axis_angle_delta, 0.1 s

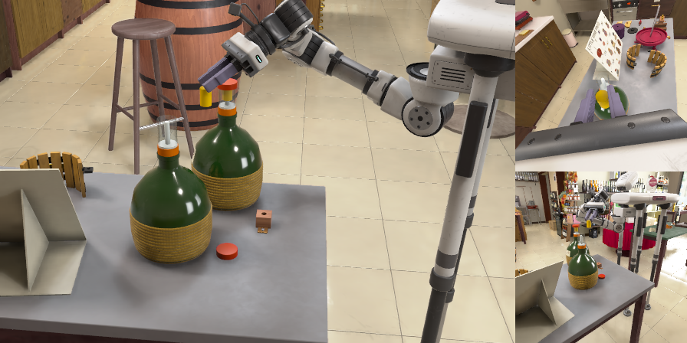R 620 437 379, 57 62 -55, 73 -68 0, 23. Base. Camera 20 1502 819, 36 -81 -47, -91 -42 2

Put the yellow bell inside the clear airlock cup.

position: 0.2 0.2 0.0; rotation: -0.36 0.26 -0.90 0.2; gripper: 2.2
base: 0.0 0.0 0.0
